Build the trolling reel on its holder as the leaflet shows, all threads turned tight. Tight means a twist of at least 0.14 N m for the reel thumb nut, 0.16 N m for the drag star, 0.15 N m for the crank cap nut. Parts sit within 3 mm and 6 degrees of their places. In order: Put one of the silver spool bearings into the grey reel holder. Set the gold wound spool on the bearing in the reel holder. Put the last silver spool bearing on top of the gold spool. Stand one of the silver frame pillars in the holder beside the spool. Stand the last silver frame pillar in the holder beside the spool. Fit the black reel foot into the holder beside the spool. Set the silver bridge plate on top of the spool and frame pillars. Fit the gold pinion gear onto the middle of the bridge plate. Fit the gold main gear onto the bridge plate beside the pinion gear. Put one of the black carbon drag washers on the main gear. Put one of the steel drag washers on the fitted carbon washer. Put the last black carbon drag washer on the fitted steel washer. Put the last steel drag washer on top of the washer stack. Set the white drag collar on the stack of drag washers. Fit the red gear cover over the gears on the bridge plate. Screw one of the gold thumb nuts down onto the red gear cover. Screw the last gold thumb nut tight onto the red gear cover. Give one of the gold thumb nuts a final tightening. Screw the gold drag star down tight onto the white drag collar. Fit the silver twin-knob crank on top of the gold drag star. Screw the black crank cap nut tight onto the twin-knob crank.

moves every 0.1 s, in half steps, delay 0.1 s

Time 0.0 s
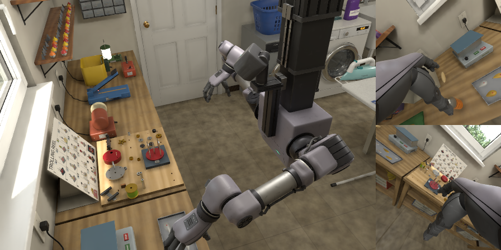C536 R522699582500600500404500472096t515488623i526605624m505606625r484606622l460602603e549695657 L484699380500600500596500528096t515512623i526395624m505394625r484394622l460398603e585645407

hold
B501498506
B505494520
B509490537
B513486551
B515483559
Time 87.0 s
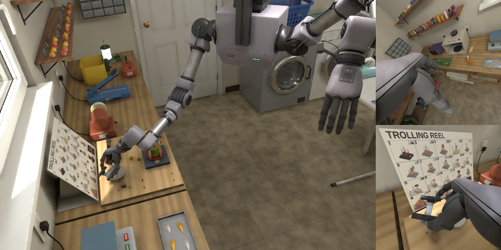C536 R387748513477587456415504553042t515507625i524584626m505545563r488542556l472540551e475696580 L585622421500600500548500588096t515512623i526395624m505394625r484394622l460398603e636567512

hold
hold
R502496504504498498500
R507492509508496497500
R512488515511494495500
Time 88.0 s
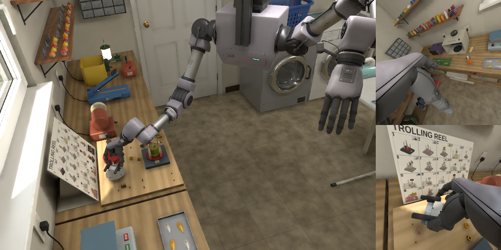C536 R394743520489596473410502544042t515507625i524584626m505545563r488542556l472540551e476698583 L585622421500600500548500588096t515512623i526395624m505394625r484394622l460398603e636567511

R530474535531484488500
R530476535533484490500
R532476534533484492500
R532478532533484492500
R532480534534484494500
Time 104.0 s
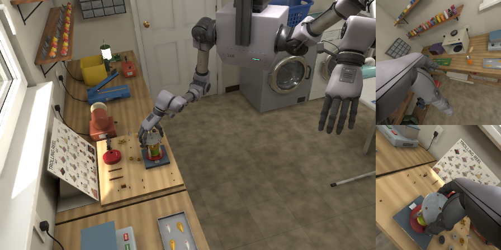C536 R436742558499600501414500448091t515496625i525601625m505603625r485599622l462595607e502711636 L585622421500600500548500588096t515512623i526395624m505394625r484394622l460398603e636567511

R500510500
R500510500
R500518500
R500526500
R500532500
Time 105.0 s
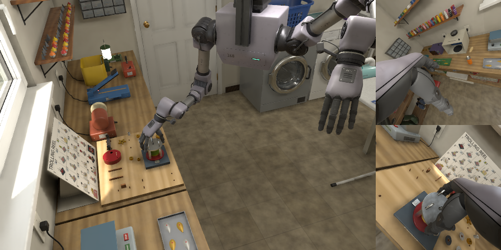C536 R436752558499600501414500448091t516496625i525601625m505603626r485598622l462595607e504711637 L585622421500600500548500588096t515512623i526395624m505394625r484394622l460398603e636567511

hold
R502502500t500509501i500496501m500497500r500499500
Rt499500500i500499500m500499500r500500501
Rt500499500i500501500m500501500r500501500
Rl500501500
Rt501500500i500501500m500501500r500501500l500502499
Rm500501500r500502500
Rt500497499i500502499r500504500l499503498
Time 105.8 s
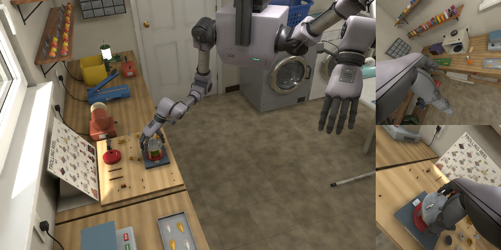C536 R436752558499600501414500448096t515493624i526604625m505605625r484600622l462596606e504711636 L585622421500600500548500588096t515512623i526395624m505394625r484394622l460398603e636567511

hold
Rt500498500
hold
hold
hold
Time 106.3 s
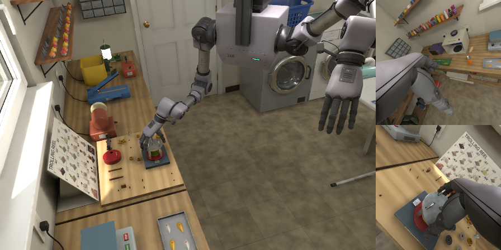C536 R436752558499600501414500448096t515490624i526606624m505606625r484604622l462596606e504711636 L585622421500600500548500588096t515512623i526395624m505394625r484394622l460398603e637567511

Ri500500501
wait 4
Ri500499501
hold
Ri500497501
hold
hold
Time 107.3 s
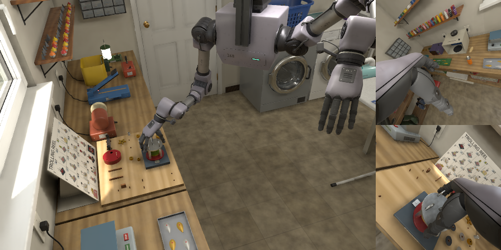C536 R436752557499600501414500448096t515490624i526606624m505606625r484604622l462596606e504711636 L585622421500600500548500588096t515512623i526395624m505394625r484394622l460398603e636567511

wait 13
Ri500499500
Ri500500501
hold
hold
Ri500501500
hold
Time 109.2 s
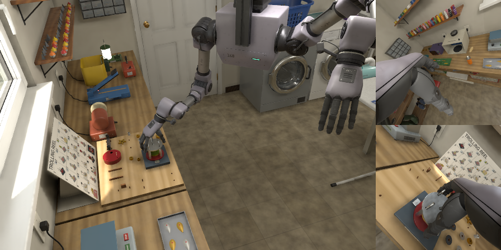C536 R436752558499600501414500448096t515490624i526605624m505606625r484604622l462596606e504711636 L585622421500600500548500588096t515512623i526395624m505394625r484394622l460398603e637567511

hold
hold
hold
Ri500497501
hold
Ri500497501
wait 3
R500490502
R500474502
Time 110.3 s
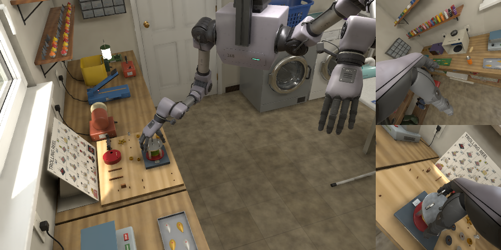C536 R436752558499600501414500448096t515490624i526605624m505606625r484604622l462596606e504711636 L585622421500600500548500588096t515512623i526395624m505394625r484394622l460398603e636567511

R500454500i500499500
R500432498t500498500i500501500r500502500l499504498
R500428498t500498499l499505498
R500440500i500501500m500501500l499505497
R500460500
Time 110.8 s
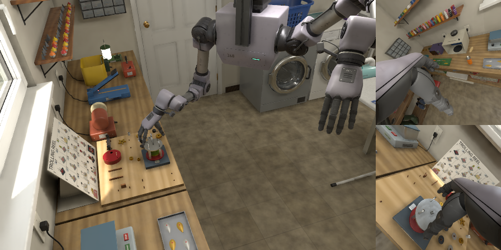C536 R436738558499600501414500448096t515488623i526605624m505606625r484605622l461598605e501711636 L585622421500600500548500588096t515512623i526395624m505394625r484394622l460398603e637567511

R500482500r500501499
R500496500l500501500
Rl500501500
Rt500499500
Rm500499500
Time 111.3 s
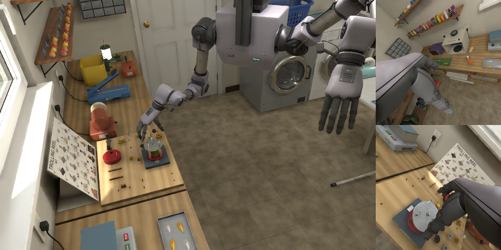C536 R436733558499600501414500448096t515488623i526605625m505606625r484606621l460602603e499711635 L585622421500600500548500588096t515512623i526395624m505394625r484394622l460398603e637567511

Rm500483499r501491502l500498501
Rm500456487r503467497l504480506
Rm500444463r505441474l511449497
Rm500462456r504447450l512440469
Rm500484470r502472455l507463452
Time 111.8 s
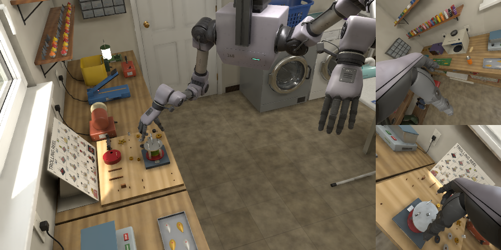C536 R436733558499600501414500448080t515487623i526605625m505560609r487567615l466575609e499711635 L585622421500600500548500588096t515512623i526395624m505394625r484394622l460398603e636567511

Rr500494476
Rm500498493r500499493l500500487
Rr500501495l500500496
R496494500500496500500t500508501i500496501r500501496
R490486499500490500500t500512501i499493501m500500499
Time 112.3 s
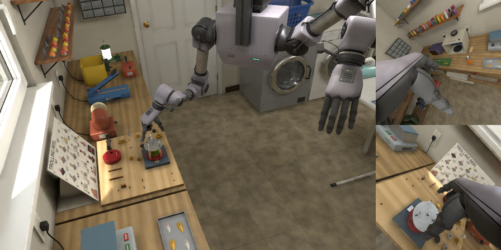C536 R436733558499600501414500448072t515487623i526605625m505543575r489539569l473537562e499711635 L585622421500600500548500588096t515512623i526395624m505394625r484394622l460398603e636567511

R480482500500482502500t500513501i499491501
R472486499500474502500t500511500i499491500
R466492500498468500500t500511500i499491500
R462500499498464498500t500511500i499490500
R460508501498462498500t500511500i499490500
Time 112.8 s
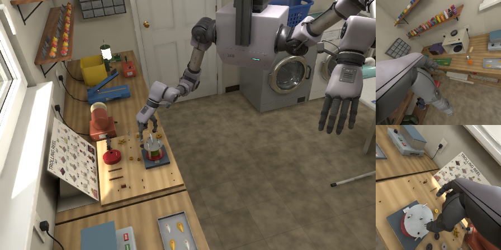C536 R430730558498600501426499433047t515506624i525591626m505543574r489540566l473537560e484706644 L585622421500600500548500588096t515512623i526395624m505394625r484394622l460398603e637567511

R460516499498462500500t500511500i499490500
R462524499498462500500t500510500i499490500
R462534499498462498500t500508500i499489500
R460546501496464498500t500507500i499489500
R460562501496464500500t500503499i499492498r500500499l500500499
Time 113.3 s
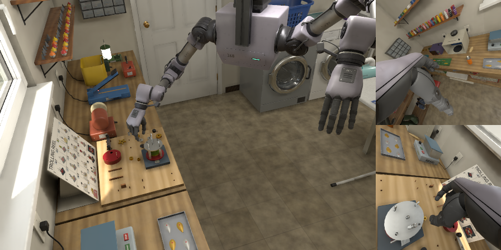C536 R419735557499600499454499411022t515522624i523574626m505543574r489540566l473537560e464692654 L585622421500600500548500588096t515512623i526395624m505394625r484394622l460398603e637567511

R466576500498468500500t502522494i498476492m500500497r500500497l500500498
R476588499498474500500t500499500i500499500m500501500r500500499l500501500
R486590498498484500500t500502500i500499501m500500501
R492584499500492500500t499491503i501510504r500500502l500500501
R496568500
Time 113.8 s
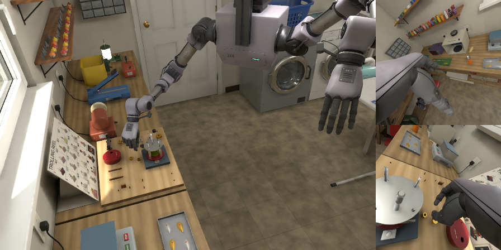C536 R411756557500600497479497402007t516530623i522562624m505544574r489540565l473538559e464696646 L585622421500600500548500588096t515512623i526395624m505394625r484394622l460398603e636567511

R500550500
R500530500
R500512500
hold
hold
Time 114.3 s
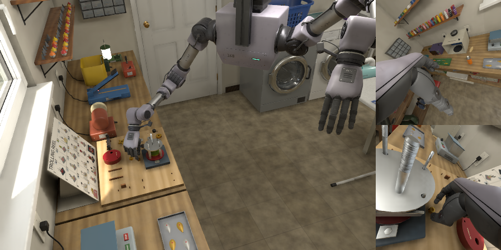C536 R411768557500600497480497402014t515526625i522566626m505543574r489540566l473538560e467700640 L585622421500600500548500588096t515512623i526395624m505394625r484394622l460398603e636567511

hold
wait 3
R500510498
R500520498
R500522498
R500520500
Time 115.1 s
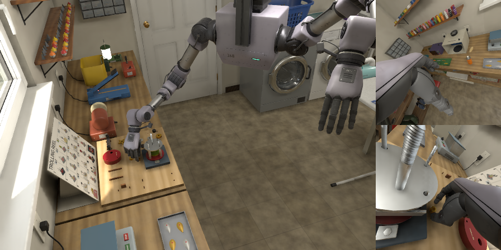C536 R411771557500600497480497402014t515526625i522566626m505543574r489540566l473538560e468700638 L585622421500600500548500588096t515512623i526395624m505394625r484394622l460398603e637567511

hold
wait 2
Rt500506500i500495500
Rt500507500i500493500
Ri500493500
Rt500507499i500493499
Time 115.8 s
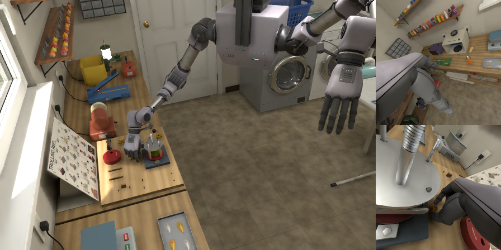C536 R411772557500600497480497402009t515528625i522562626m505543574r489540566l473538560e468701637 L585622421500600500548500588096t515512623i526395624m505394625r484394622l460398603e636567511

Rt500507499i499493499
Rt500504499i500497499
Rt501508498i500494498m500500498r500500498l500500498
Rt501509497i499492497m500500497r500500497
R500498500t501510497m500500497r500500497l500500497
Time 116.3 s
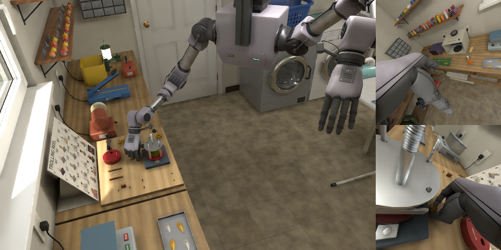C536 R411772557500600497480498402005t515531625i521557626m505543574r489540566l473538559e468701637 L585622421500600500548500588096t515512623i526395624m505394625r484394622l460398603e637567511

R500486500m500500497r500500497
R500466500t501507498m500500497r500500497l500500498
R500450500t502505499i500494498m500500497r500500497l500500498
R500438500m500500497r500501498l500501498
R500422500m500500499
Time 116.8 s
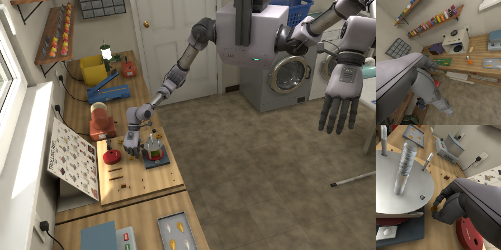C536 R411766557500600497480497402004t514532624i521557626m505544569r489540561l473538555e467699641 L585622421500600500548500588096t515512623i526395624m505394625r484394622l460398603e636567511

R510416503500502500500r500501500
R531412504500508500500
R549418504500514498500t501507499
R561424507500516498500t501508498i499493497
R569442508500518500500t502509498m500501499r500500499
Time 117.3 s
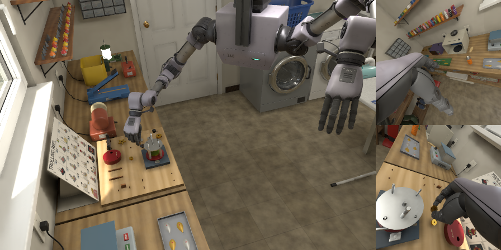C536 R417743557500600497474497403004t515531625i521557626m505544568r488541560l473539554e461691654 L585622421500600500548500588096t515512623i526395624m505394625r484394622l460398603e637567511

R575462507500520500500i499492497m500501498l500501499
R561492505500518498500r500501498l500501498
R533526504m500500498
R512544503500504500500t502507498
R504538500t502505499i500494499m500500501l500500501
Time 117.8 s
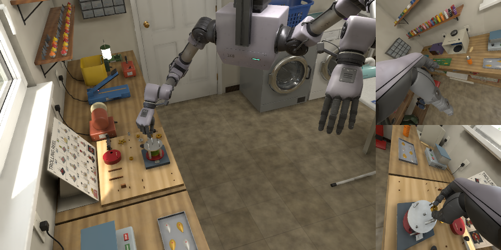C536 R433737559499600497460497408004t515532625i521557626m505545565r488542558l472540553e472695659 L585622421500600500548500588096t515512623i526395624m505394625r484394622l460398603e637567511

R502524500r500499501
R498510500m500499502r500499502l500499502
hold
hold
hold
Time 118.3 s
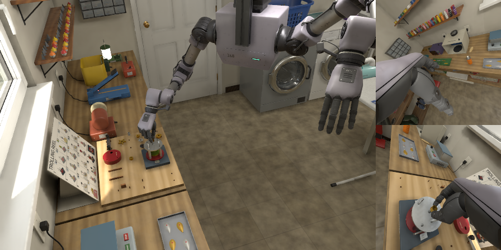C536 R433743559499600497460497409004t515531625i521557626m505544567r488541560l473539554e477698657 L585622421500600500548500588096t515512623i526395624m505394625r484394622l460398603e636567511

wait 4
R500502500
hold
hold
hold
Rt500503499i500497499
Rt500501500i500499500
Rt500499500i500501500
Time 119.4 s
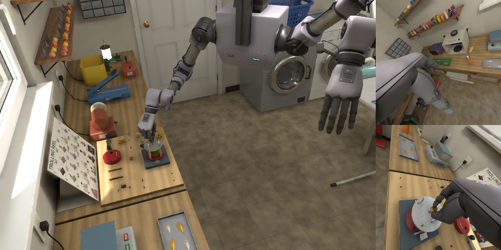C536 R433743559499600497460497409005t515531625i521558626m505543567r488541560l473539554e478698657 L585622421500600500548500588096t515512623i526395624m505394625r484394622l460398603e636567511

hold
Rt500499500i500501500
Rt500499500i500501500
Rt500495500i500505500
Ri500507499m500500503r500499503l500499502
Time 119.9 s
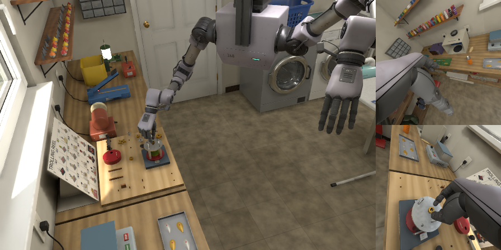C536 R433743559499600497460497409007t515529625i522559627m505543567r488541560l473539554e478698657 L585622421500600500548500588096t515512623i526395624m505394625r484394622l460398603e636567511

Rt500498499i500505499m500500505r500499505l500499504
Rt500502499m500500505
Rm500500504r500500503l500500503
Rt500502500
R500492500i500499500
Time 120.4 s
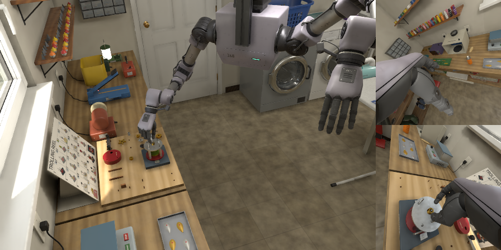C536 R433743559499600497460497409012t515527624i522565626m505543573r489540565l473538559e478698657 L585622421500600500548500588096t515512623i526395624m505394625r484394622l460398603e636567511

R500476500
R500464500
R500458500
R500464500
hold
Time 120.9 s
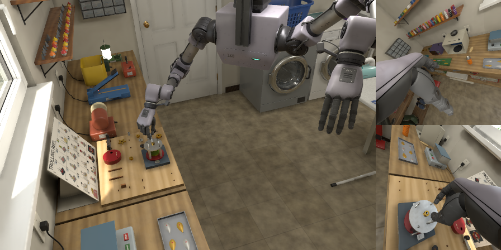C536 R433735559499600497460497409011t515528624i522564626m505543574r489540566l473538560e473695659 L585622421500600500548500588096t515512623i526395624m505394625r484394622l460398603e636567511

R500496500
hold
hold
Rt500499501i500502501
Rt500490502i501512503
Rt500477502i503526502
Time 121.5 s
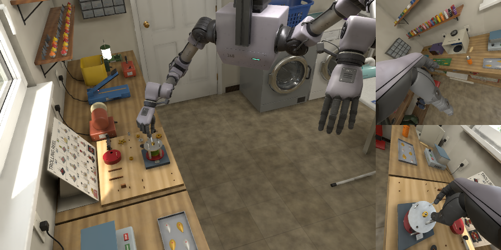C536 R433734559499600497460497409011t515528625i522565626m505543574r489540566l473538560e471693659 L585622421500600500548500588096t515512623i526395624m505394625r484394622l460398603e637567511

Rt500467499i503533498
Rt500470497i503526496
hold
hold
hold
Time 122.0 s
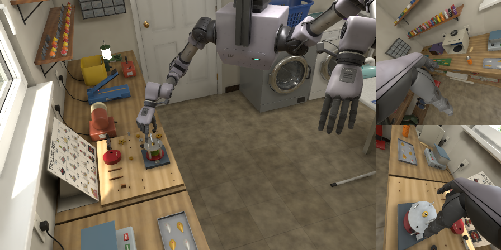C536 R433734559499600497460497409068t515490624i526603625m505543574r489540566l473538560e471693659 L585622421500600500548500588096t515512623i526395624m505394625r484394622l460398603e636567511

hold
R501496506500506500500t500503501i499493501
R501492512500512500500t500507501i499490501
R501496522500520500500t500509501i499489500
R501500528500526500500t500510500i499490497
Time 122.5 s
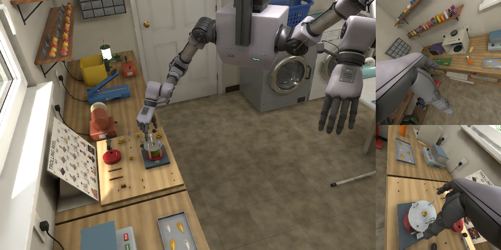C536 R433733561499600497456497410064t515491624i525597626m505543574r489540566l473538560e471693661 L585622421500600500548500588096t515512623i526395624m505394625r484394622l460398603e636567511

R502506534502532500500t500510499i499490493
R503512538502536500500t500511494i499490489
R503514540500538500500t500510489i499491487
R501514540500538500500t500510486i500497493
R501516538500536500500t500507491i500497496
